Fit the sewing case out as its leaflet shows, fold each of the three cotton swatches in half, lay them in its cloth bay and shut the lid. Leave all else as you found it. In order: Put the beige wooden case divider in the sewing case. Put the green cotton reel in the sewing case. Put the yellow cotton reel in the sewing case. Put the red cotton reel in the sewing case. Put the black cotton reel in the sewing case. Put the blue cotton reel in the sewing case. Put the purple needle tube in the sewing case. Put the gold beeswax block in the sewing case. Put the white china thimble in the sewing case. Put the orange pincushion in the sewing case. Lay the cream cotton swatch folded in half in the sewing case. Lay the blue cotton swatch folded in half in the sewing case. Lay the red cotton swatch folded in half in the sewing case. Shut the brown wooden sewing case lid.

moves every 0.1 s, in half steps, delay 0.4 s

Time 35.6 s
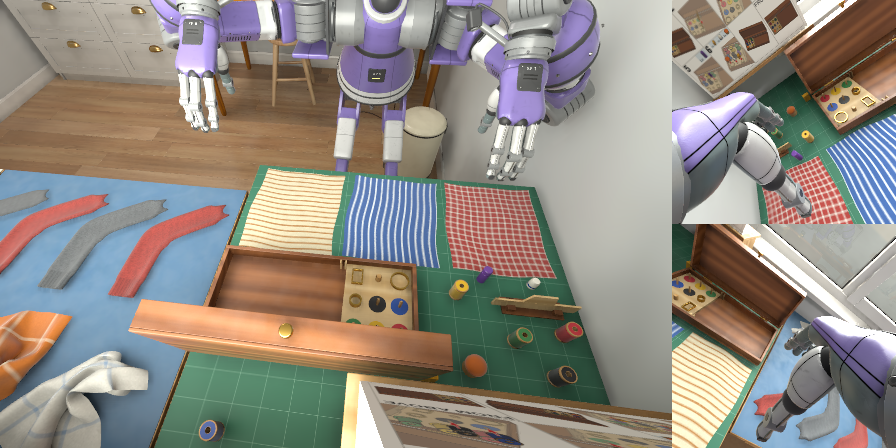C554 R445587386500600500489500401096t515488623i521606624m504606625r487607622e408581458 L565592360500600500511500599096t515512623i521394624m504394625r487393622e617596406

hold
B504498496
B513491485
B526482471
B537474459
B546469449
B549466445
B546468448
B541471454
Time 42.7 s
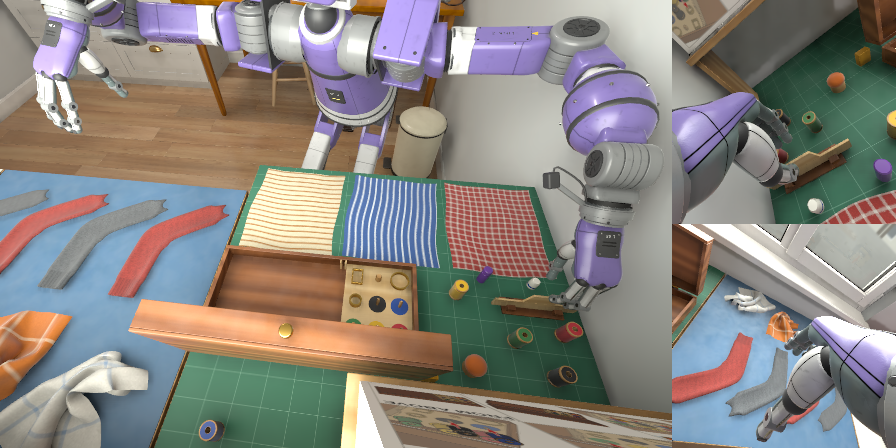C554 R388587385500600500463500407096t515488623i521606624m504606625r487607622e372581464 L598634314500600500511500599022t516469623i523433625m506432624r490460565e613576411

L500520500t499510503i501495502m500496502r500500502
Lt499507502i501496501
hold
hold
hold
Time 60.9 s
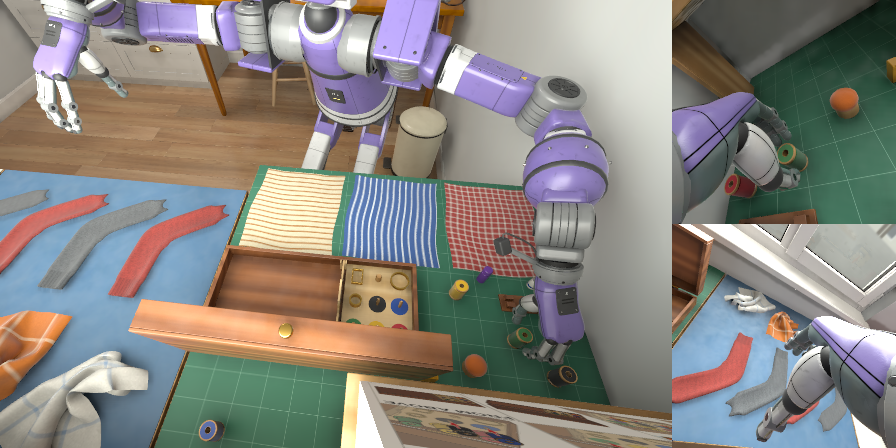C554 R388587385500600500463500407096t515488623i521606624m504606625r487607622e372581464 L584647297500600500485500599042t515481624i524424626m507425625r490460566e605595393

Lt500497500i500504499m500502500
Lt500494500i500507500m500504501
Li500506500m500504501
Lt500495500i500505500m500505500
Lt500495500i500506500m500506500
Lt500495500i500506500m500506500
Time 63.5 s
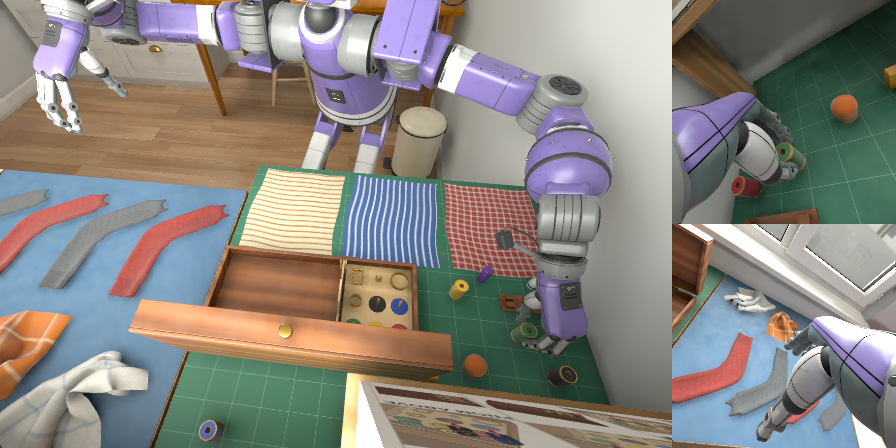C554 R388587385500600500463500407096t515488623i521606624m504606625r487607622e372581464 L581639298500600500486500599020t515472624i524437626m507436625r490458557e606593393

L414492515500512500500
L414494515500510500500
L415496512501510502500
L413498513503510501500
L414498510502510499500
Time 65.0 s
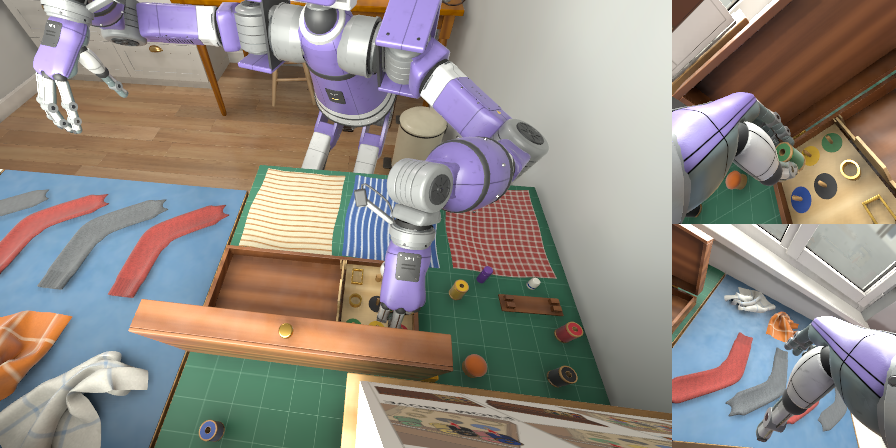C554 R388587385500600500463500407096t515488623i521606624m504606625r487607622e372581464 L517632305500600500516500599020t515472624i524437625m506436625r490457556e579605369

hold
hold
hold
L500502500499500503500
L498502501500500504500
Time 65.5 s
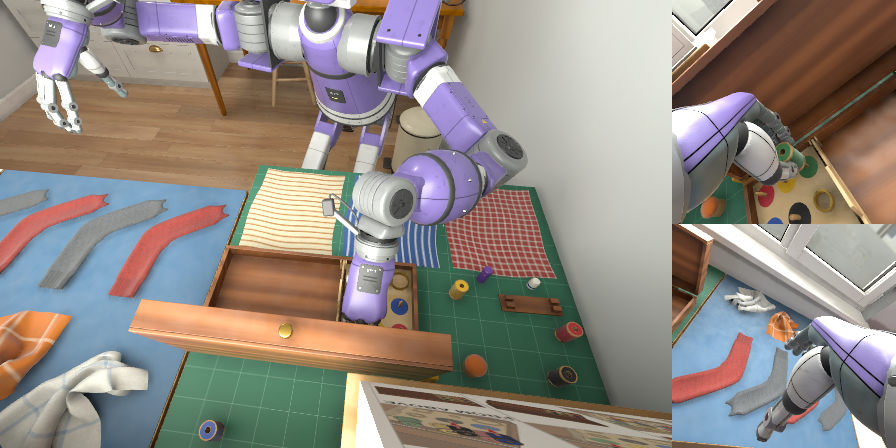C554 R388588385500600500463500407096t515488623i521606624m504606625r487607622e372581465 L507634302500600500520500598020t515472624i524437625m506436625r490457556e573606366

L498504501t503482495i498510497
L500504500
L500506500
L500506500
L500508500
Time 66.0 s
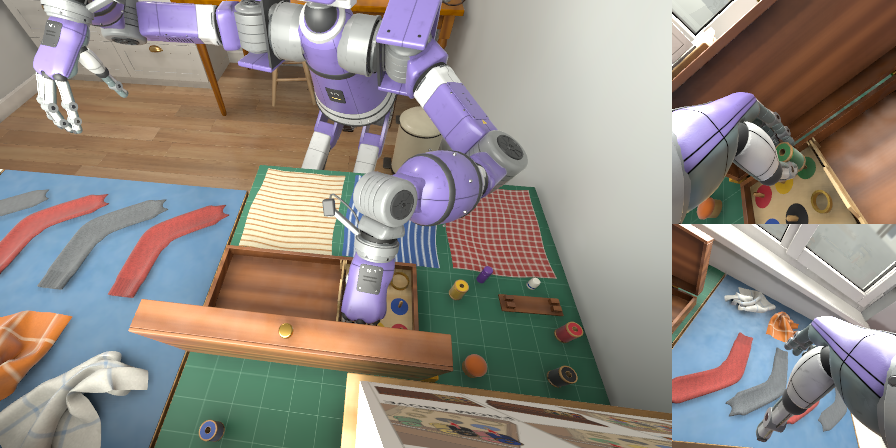C554 R388587385500600500463500407096t515488623i521606624m504606625r487607622e372581465 L506635303498600500520500598020t515472624i524437625m506436625r490457556e573606366

L500508500
L500508500
L500506500
hold
hold
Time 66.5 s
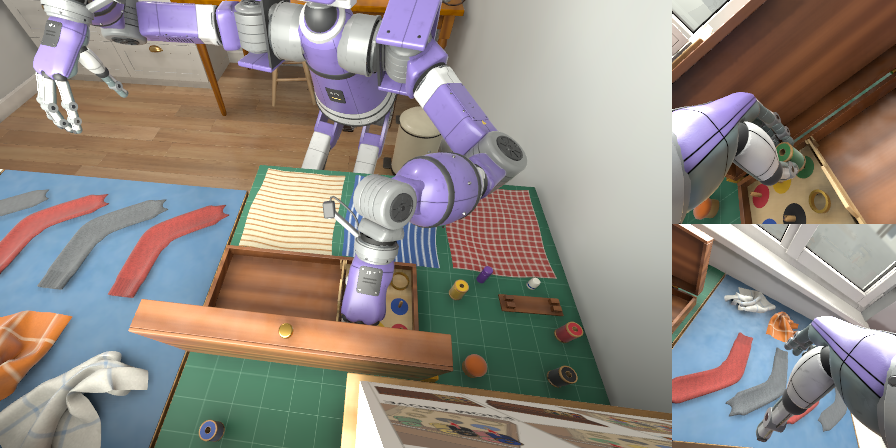C554 R388587385500600500463500407096t515488623i521606624m504606625r487607622e372581465 L506637303498600500520500598020t515472624i524437625m506436625r490457556e573607367

hold
L500506500
L500510500
L500514500
L500514500
L500514500
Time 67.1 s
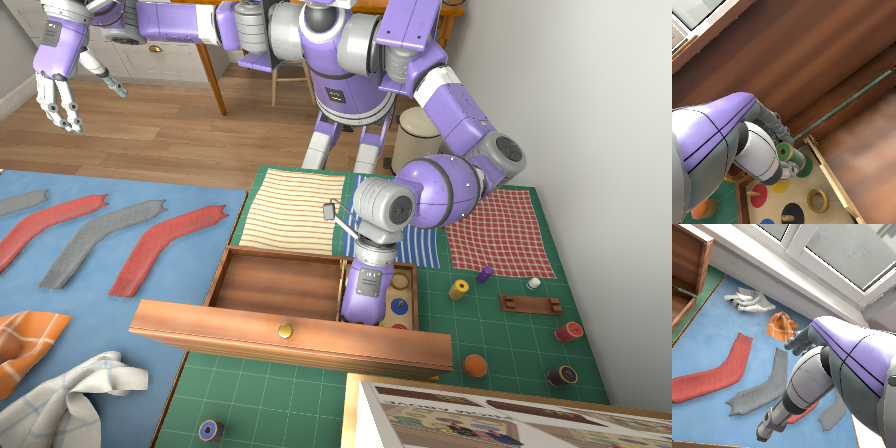C554 R388587385500600500463500407096t515488623i521606624m504606625r487607622e372581465 L506638303498600500520500598020t515472624i524437625m506436625r490457556e574608367

L500512500
L500510500
L500510500
L500508500
L500506500
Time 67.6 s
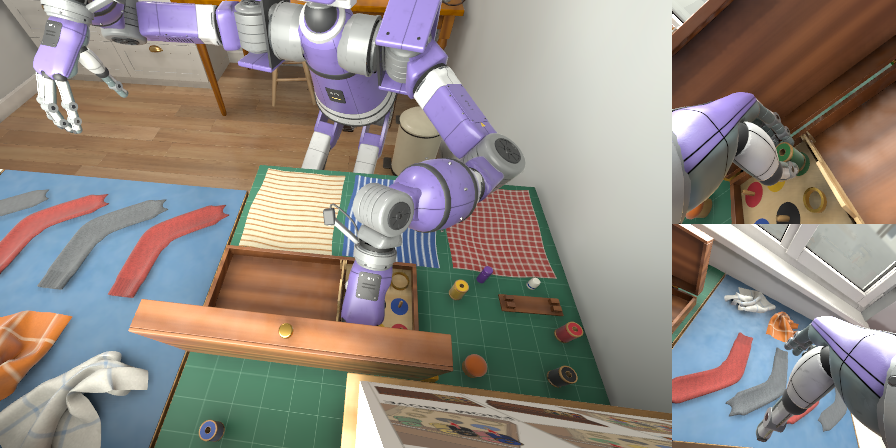C554 R388587385500600500463500407096t515488623i521606624m504606625r487607622e372581465 L506641302498600500520500598020t515472624i524437625m506436625r490457556e574609367

hold
Lt501482495m500507498
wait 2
L500502500
L500500500
L500498500
L500496500
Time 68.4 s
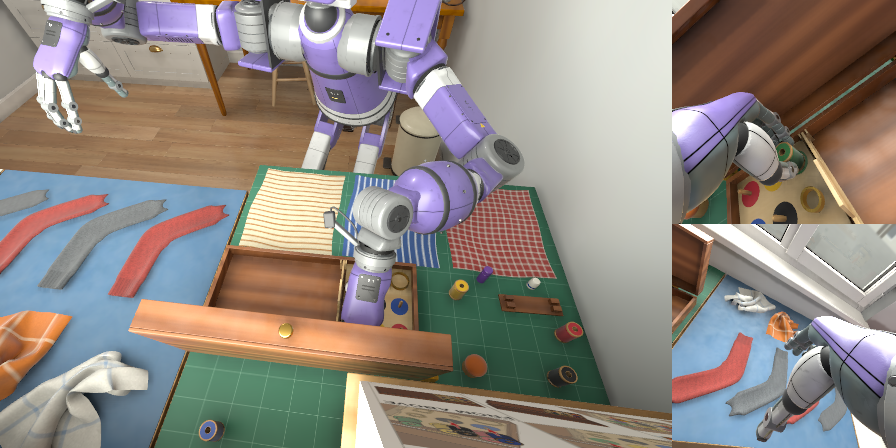C554 R388587385500600500463500407096t515488623i521606624m504606625r487607622e372581465 L506642303498600500520500598020t515472624i524437625m506436625r490457556e574610368

hold
hold
hold
L500502500t504474491i497515495m500512495
L500504500t505467486i497518493m500515493
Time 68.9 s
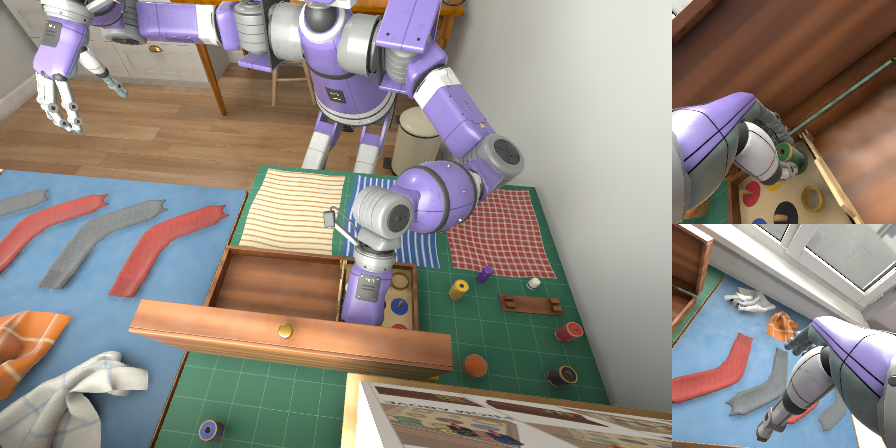C554 R388587385500600500463500407096t515488623i521606624m504606625r487607622e372581465 L506642303498600500520500598020t514472624i524437625m506436626r490457556e574609368

L500506500
L500508500t505466486i497519493m499516493
L500508500
L500510500
hold
L503512501
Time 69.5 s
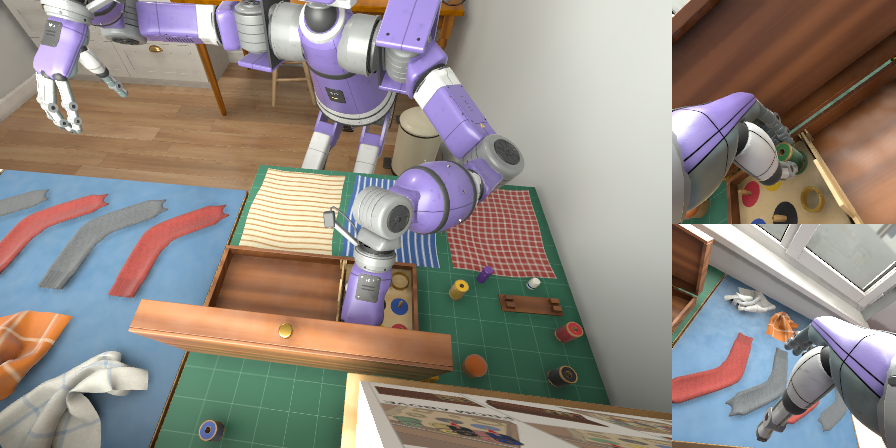C554 R388587385500600500463500407096t515488623i521606624m504606625r487607622e372581465 L506643303498600500520500598019t515471624i524438625m508436625r490457556e574610368

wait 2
L503508501
L503504501
L503502501
L500498500i498517493
L500496500
L500494500
hold
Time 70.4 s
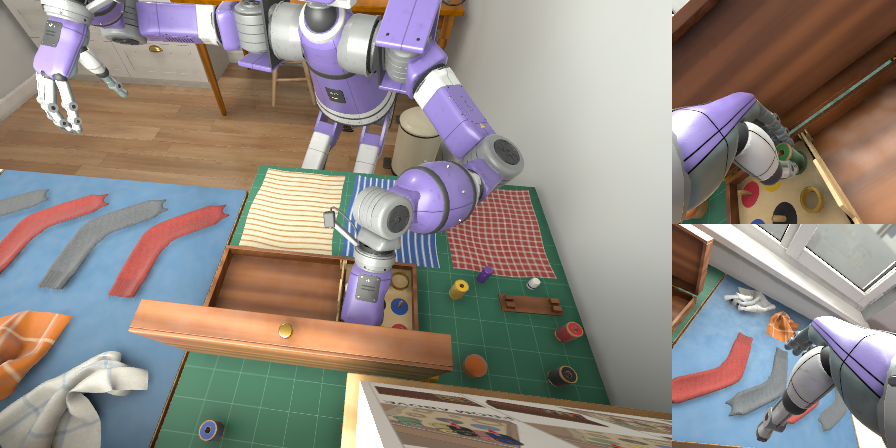C554 R388587385500600500463500407096t515488623i521606624m504606625r487607622e372581465 L506643302498600500520500598019t515471624i523438625m507437625r490457556e574610368

hold
hold
L501502502
L501504502
L500506500
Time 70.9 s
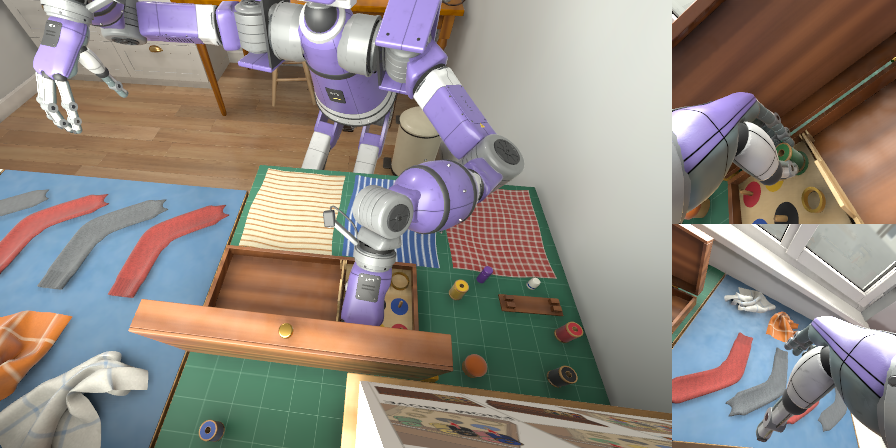C554 R388587385500600500463500407096t515488623i521606624m504606625r487607622e372581465 L506642302498600500520500598019t515471624i524439625m508436625r490457556e574609368

L500504500
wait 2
Lt502482494i498508497m499508497
Lt500501500i500501500m500501500
Li500499500m500499500
Lt500501500i500499500m500498500
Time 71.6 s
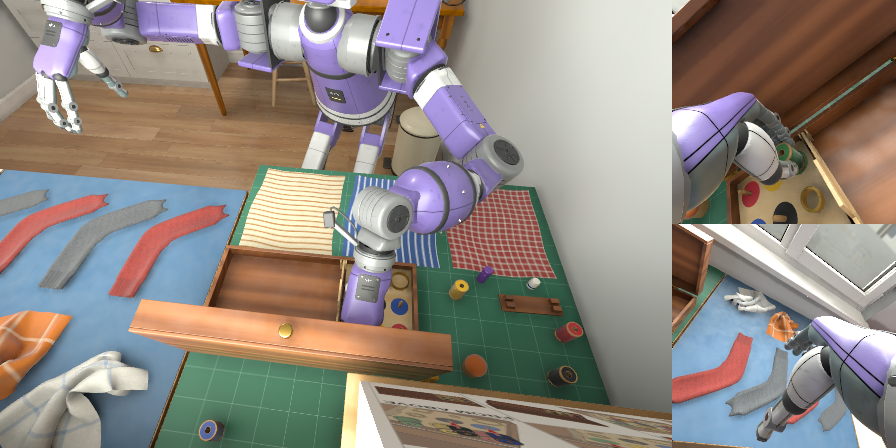C554 R388587385500600500463500407096t515488623i521606624m504606625r487607622e372581465 L506642302498600500520500598019t515471624i524439625m508436625r490457556e574610368

Lt500501500i500498500m500498500
Lt500502500i500498500m500498500
Lt500508500i500491500m500492500r500501504
Lt500507500i500491500m499493500r500502506
Lt500504500r500503507
Lr500501505
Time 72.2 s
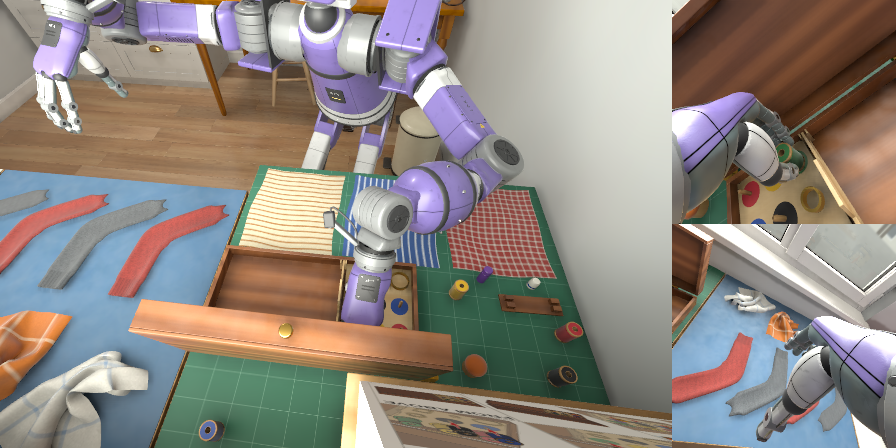C554 R388587385500600500463500407096t515488623i521606624m504606625r487607622e372581465 L506642303498600500520500598024t515474625i524436625m507434626r490457556e574610368

Lr500500504
Lr500500503
hold
hold
L500482500t500504500i500496500m500496500
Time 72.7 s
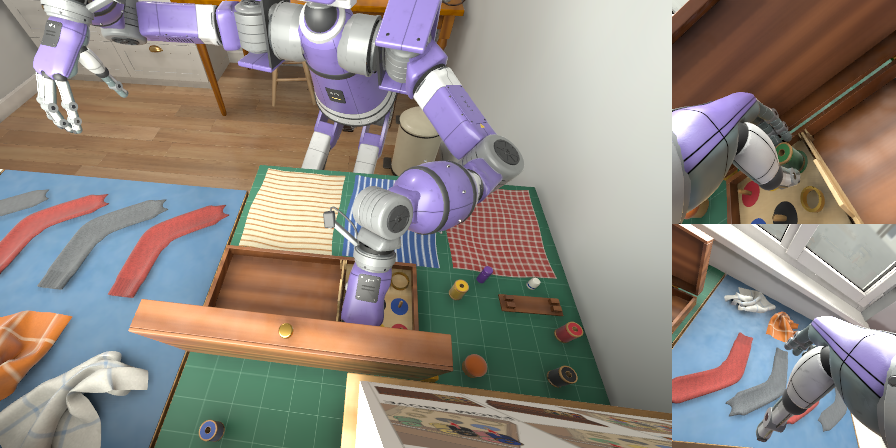C554 R388587385500600500463500407096t515488623i521606624m504606625r487607622e372581465 L506642303498600500520500598039t515480625i524427625m507426626r490460563e574610368

L504462502499500498500
L520450506500498496500
L542452513
L562462519500496500500
L573480524500496500500e561476532
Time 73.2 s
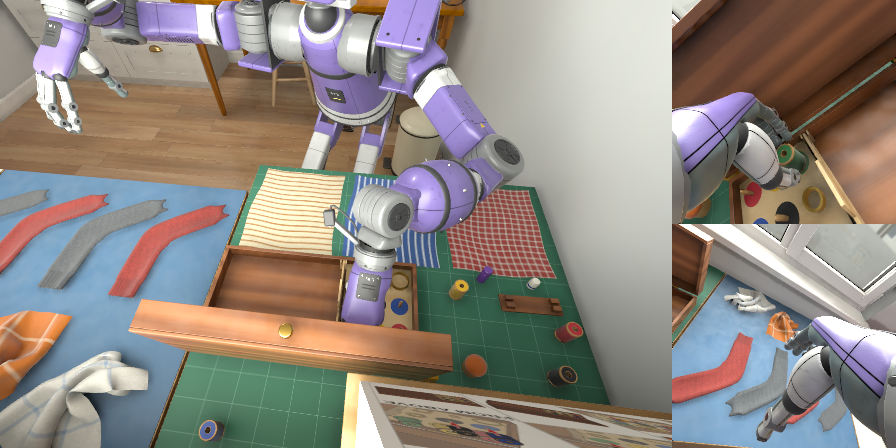C554 R388587385500600500463500407096t515488623i521606624m504606625r487607622e372581465 L506639303499600500520500598044t515483625i524424625m507423626r490460566e574608367

L578492526502494499500e567476540
L581498529e570476550
L581502529500496500500
L581504529500496500500
L578504528500496500500
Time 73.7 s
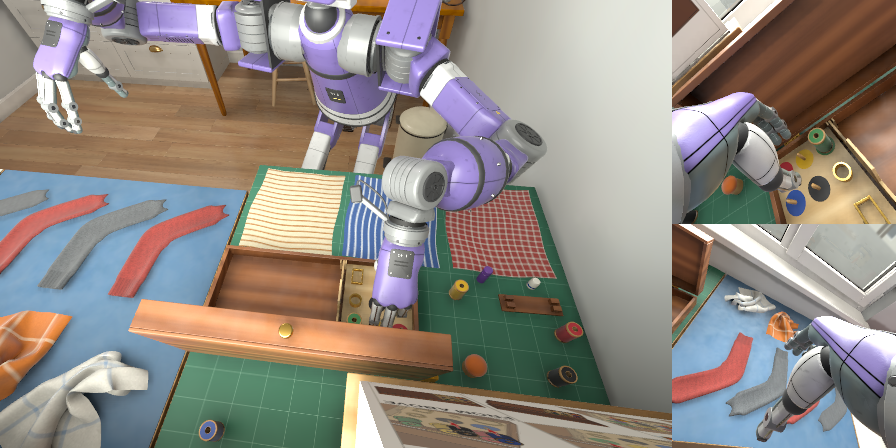C554 R388588385500600500463500407096t515488623i521606624m504606625r487607622e372581464 L522631308500600500516500599046t515484625i524423625m507422626r490460566e586603374

L580506527502496499500
L581508529503496501500
L577512527
L570518524500498500500
L559524517
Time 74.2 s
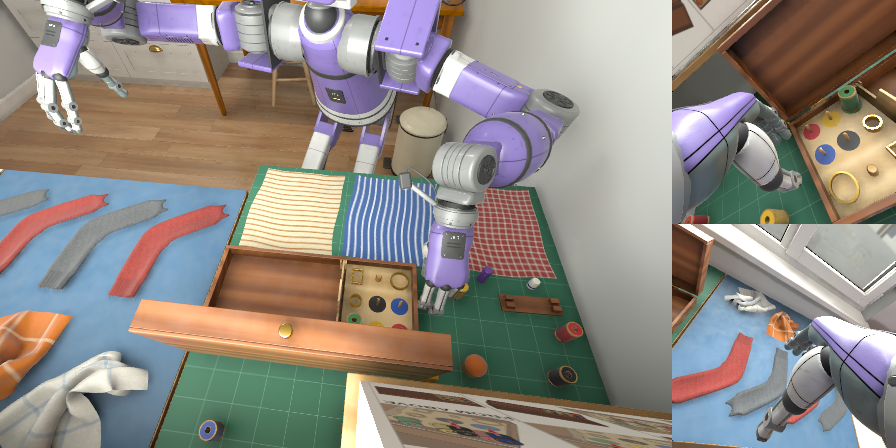C554 R388587385500600500463500407096t515488623i521606624m504606625r487607622e372581464 L543632315500600499512500599046t515484625i524423625m507422626r490460566e603594389

L541526512
L529526508
L515516505
hold
hold
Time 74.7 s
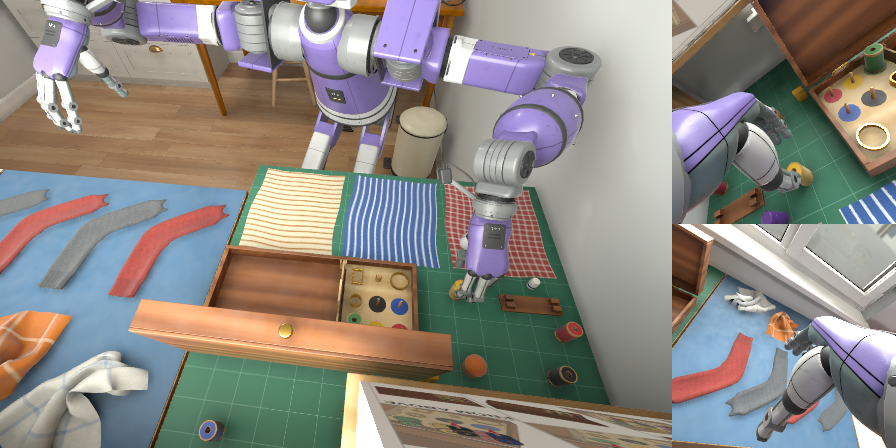C554 R388587385500600500463500407096t515488623i521606624m504606625r487607622e372581464 L560637321500600500511500599046t515484625i524423625m507422626r490460566e611583403

hold
L499506498t501496500i499502500m500502500
L499514498t501491499i499504500m500504499r500500499
L500524500t500496500i500501500m500502500r500499500
L500528500t500501500i500501500r500500501
L500530500i500499500r500500501
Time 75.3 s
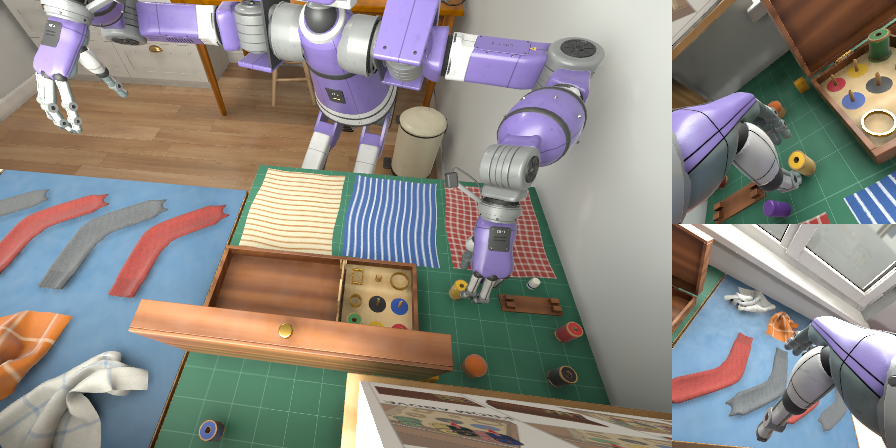C554 R388587385500600500463500407096t515488623i521606624m504606625r487607622e372581464 L561639321500600500511500599046t515483625i524423625m507423626r490460566e611582404

L498528501
L498520501
L500514500
hold
hold
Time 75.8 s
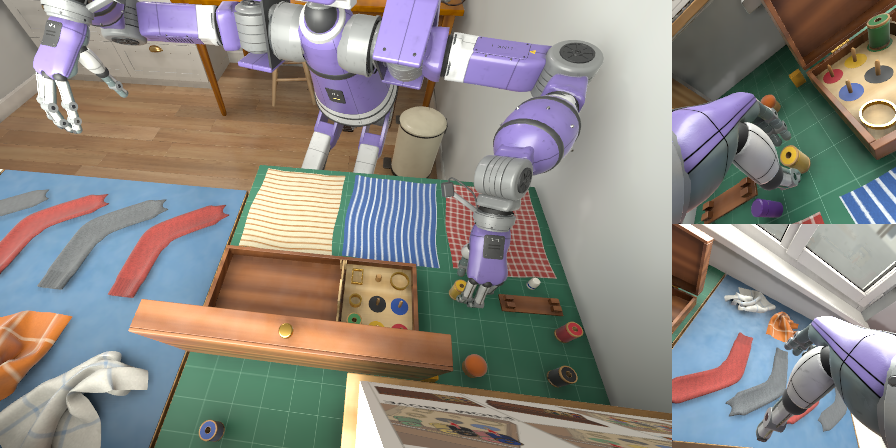C554 R388587385500600500463500407096t515488623i521606624m504606625r487607622e372581464 L561646321500600500511500599041t515481624i523425625m507425626r490460566e611583403

L500500500
hold
Lt500497500i500503500m500503500
Lt500495500i500505500m500506500
Lt500495500i500505500
Lt500495500i500505500m500506500
Lt500496500i500505500m500506500
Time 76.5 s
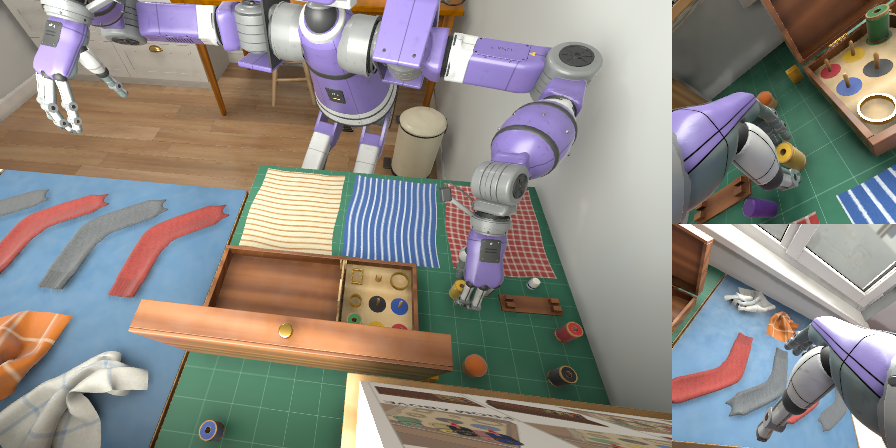C554 R388587385500600500463500407096t515488623i521606624m504606625r487607622e372581464 L561648321500600500511500599041t515481624i523425625m507425626r490460566e611584403

Lt500496500i500505500m500506500
Lt500496500i500505500m500506500
Lt500495500i500505500m500501500
Lt499500500i500506500
Lt500495498i500502499m500504498
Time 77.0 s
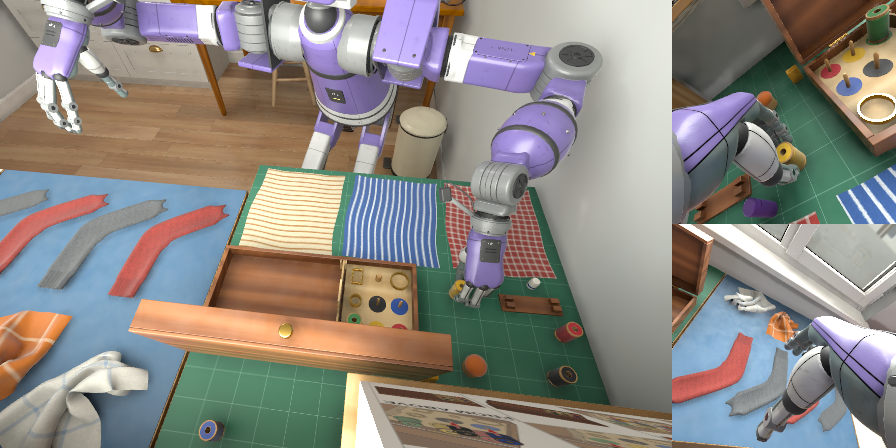C554 R388587385500600500463500407096t515488623i521606624m504606625r487607622e372581464 L561648321500600500511500599025t515474625i523433626m507435626r490460566e611584403

Lt501488497i499504498m499508497r500500497
Lt502482495i499506498m499509497
Li499507498r500500497
Lr500500497
Lr500500497
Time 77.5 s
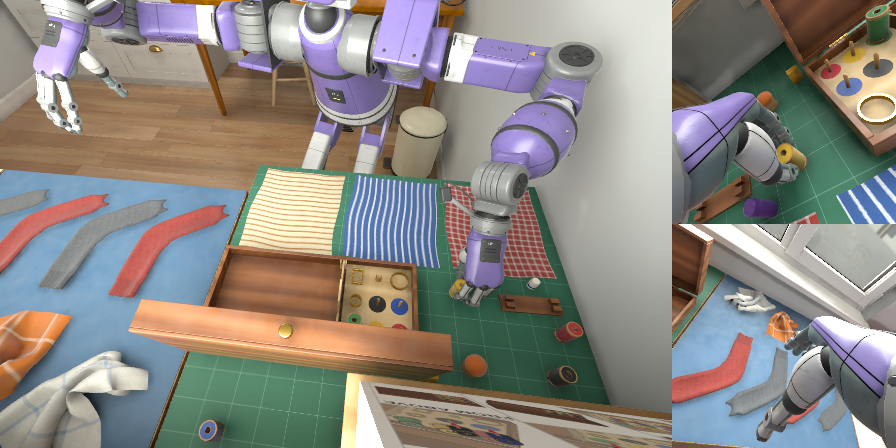C554 R388587385500600500463500407096t515488623i521606624m504606625r487607622e372581464 L561648321500600500511500599022t515473624i524436625m506437625r490460566e611584403

Lr500500497
hold
L500498500r500499497
L500482500
L497462499
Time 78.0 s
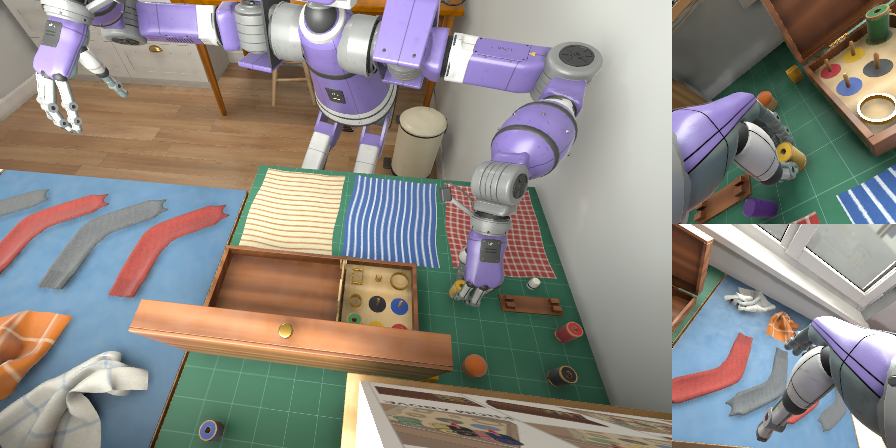C554 R388587385500600500463500407096t515488623i521606624m504606625r487607622e372581464 L561648321500600500511500599020t515472624i524436625m506437626r490460560e611584403

L483444496r500499498
L466440491
L446448483500502500500
L434466476500504500500t501485496i499508498r500499499
L428482470500504500500
L423492466500504500500e450552430
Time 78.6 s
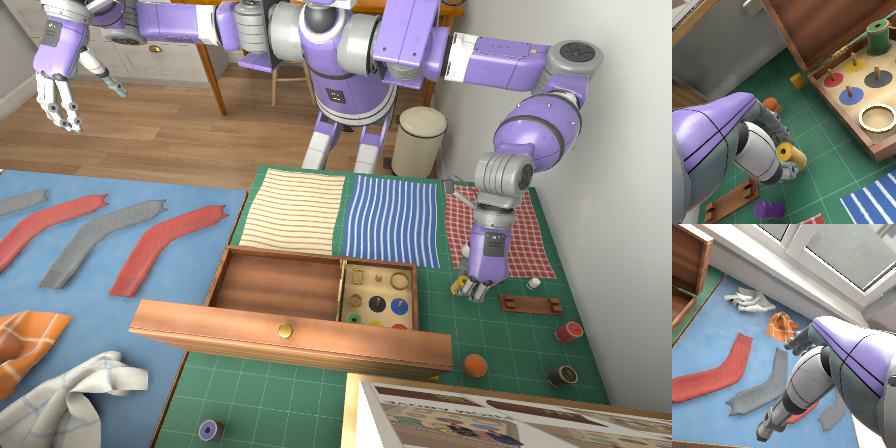C554 R388587385500600500463500407096t515488623i521606624m504606625r487607622e372581464 L559639321500600500511500599020t515472624i524436625m506437626r490458557e610584402

L424498463500504500500e448540434
L427498464500504500500e443536437
L424498463500504500500e437536439
L426500462500504500500
L432504465499504498500t501484495i498508497
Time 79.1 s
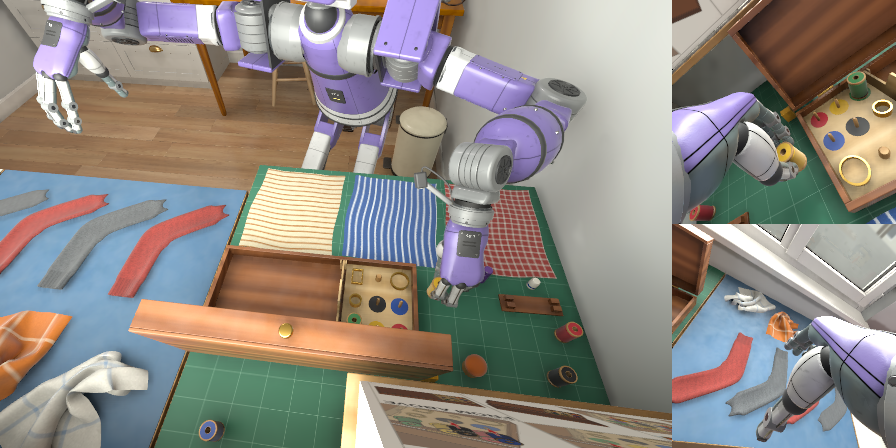C554 R388587385500600500463500407096t515488623i521606624m504606625r487607622e372581464 L541632314500600500514500599020t515472624i524436626m506437626r490457556e600597386

L443508470499504498500t501483495m500509496
L454510477498504501500
L470512483i499509497
L485510491498502501500
hold
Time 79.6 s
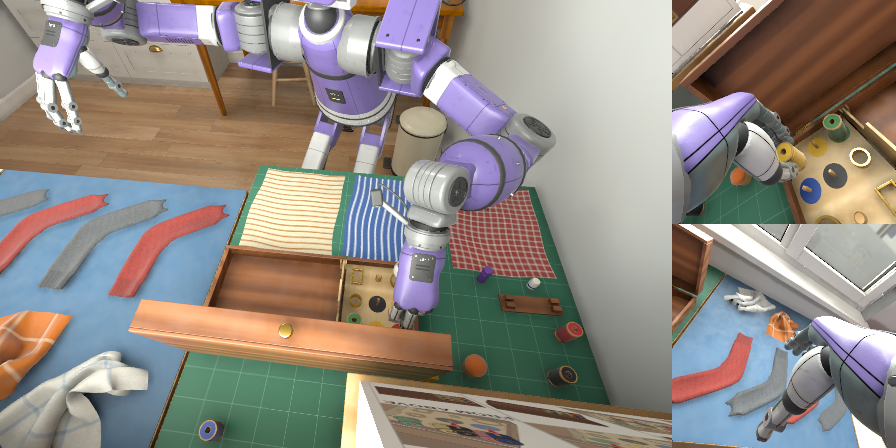C554 R388587385500600500463500407096t515488623i521606624m504606625r487607622e372581464 L523633304501600501518499598020t515472624i523436625m506437626r490457556e583604372

hold
hold
L500500500503500498500
L502502499505500497500
L500504500
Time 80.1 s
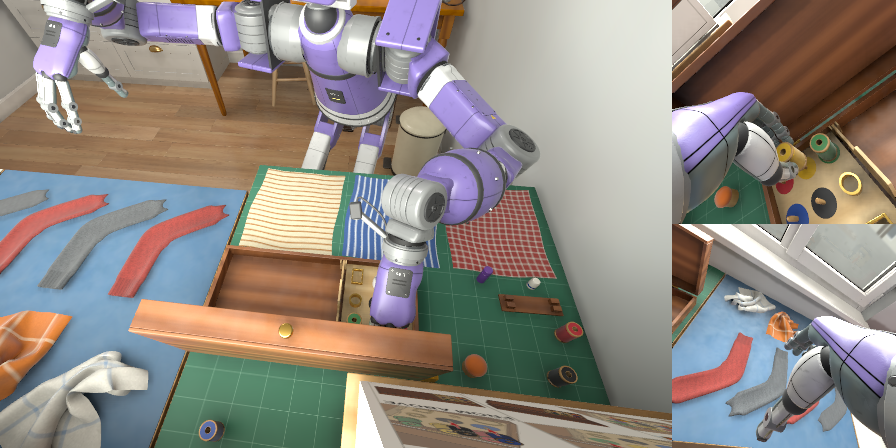C554 R388587385500600500463500407096t515488623i521606624m504606625r487607622e372581464 L517635301500600500520500598020t515472624i523436625m506437625r490457556e580606370

L500506500
L500508500
L500508500
L500508500
L500508500
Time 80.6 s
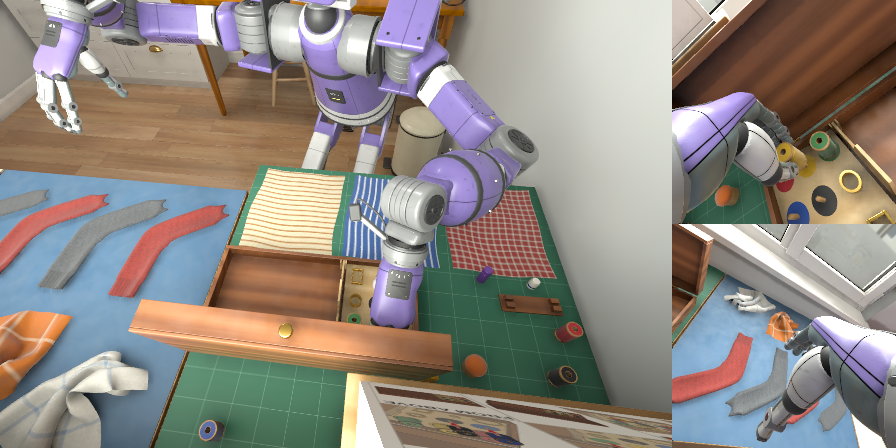C554 R388587385500600500463500407096t515488623i521606624m504606625r487607622e372581464 L517636301501600502520498598020t515472624i523436625m506437625r490457556e579606369

hold
hold
hold
L500506500
L500512500
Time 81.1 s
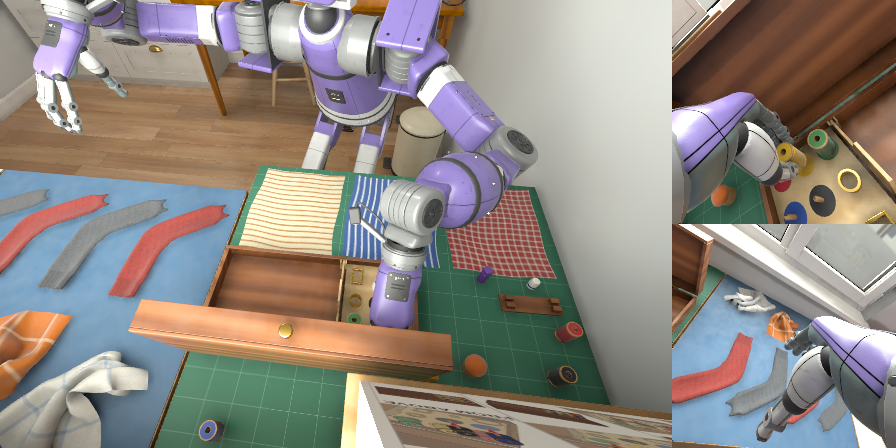C554 R388587385500600500463500407096t515488623i521606624m504606625r487607622e372581464 L517637301501600502520498598020t515472624i523436625m506437625r490457556e579606370

L501514502
L500512500
L500512500
L498512501
L500510500
L500510500
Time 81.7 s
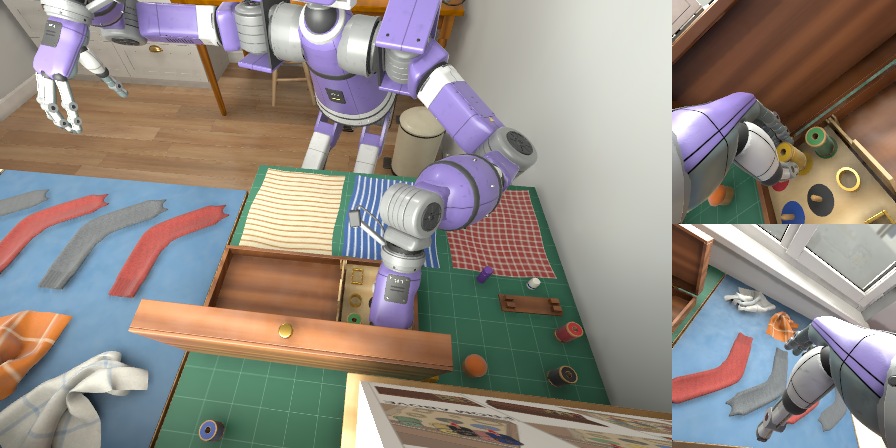C554 R388587385500600500463500407096t515488623i521606624m504606625r487607622e372581464 L518640301501600502520498598020t515472624i523436625m506437625r490457556e580607370

L500508500
L500506500
hold
hold
L500502500t500487496i499506498m500506498
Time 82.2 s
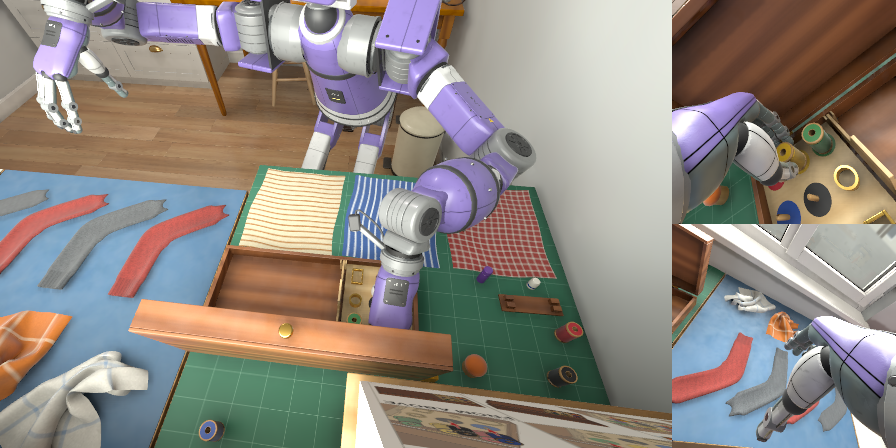C554 R388587385500600500463500407096t515488623i521606624m504606625r487607622e372581464 L517642301501600502520498598020t515472624i523437625m506437625r490457556e580608370

L500500500t500495499i500502499m500502499
Lt500501500i500499500m500499500
Lt500501500i500499500m500499500
Lt500502500i500498500m500498500
Lt500502500i500498500m500498500
Lt500505500i500494500m500492500r500501502
Lt500505500i500493500m500492500r500501505
Lr500501505
Lr500501505
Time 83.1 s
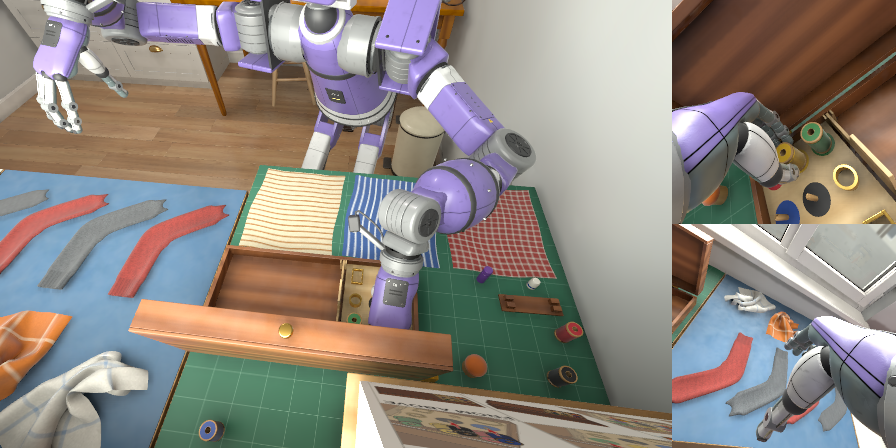C554 R388587385500600500463500407096t515488623i521606624m504606625r487607622e372581464 L517643301501600502520498598026t515475624i523434625m506435625r490457556e580608370

L500496500t500501500i500498500m500498500r500501505
L501478502t500504500i500495500m500495500r500501505
L505458504497498502500m500496500
L528450513494492502500
L554454525494488502500e548470526
